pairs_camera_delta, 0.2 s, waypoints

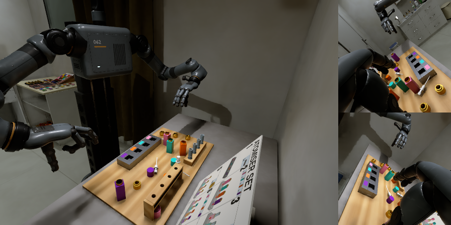R -276 116 480, 22 76 61, 66 -58 49, 96, tips 17 -13 122, 29 106 123, 6 107 125, -13 40 70. L 65 -44 879, -21 97 11, 50 2 86, 96, tips 17 13 122, 29 -106 123, 6 -107 125, -18 -107 121. Camera 493, 4 -91 -40

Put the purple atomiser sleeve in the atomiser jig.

R: thumb thumb_x=+0 thumb_y=+0 thumb_z=+0 index index_x=+0 index_y=+0 index_z=+0 middle middle_x=+0 middle_y=+0 middle_z=+0 ring ring_x=+0 ring_y=+0 ring_z=-3 | L: position x=+0 y=+0 z=+0 thumb thumb_x=+0 thumb_y=+0 thumb_z=+0 middle middle_x=+0 middle_y=+0 middle_z=+0 ring ring_x=+0 ring_y=+0 ring_z=+0
